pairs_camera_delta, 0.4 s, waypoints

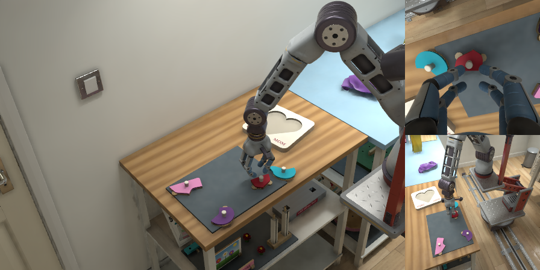R 191 117 1756, 8 77 64, -92 30 -25, 24, tips 18 -21 147, 18 20 146, -18 20 146, -18 -20 146. Base. Camera 2113, -8 -77 -64

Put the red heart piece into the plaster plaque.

position x=+7 y=+8 z=+10 grip=+1 thumb thumb_x=+0 thumb_y=+0 thumb_z=+0 index index_x=+0 index_y=+1 index_z=+0 middle middle_x=+0 middle_y=+1 middle_z=+0 ring ring_x=+0 ring_y=-1 ring_z=+0
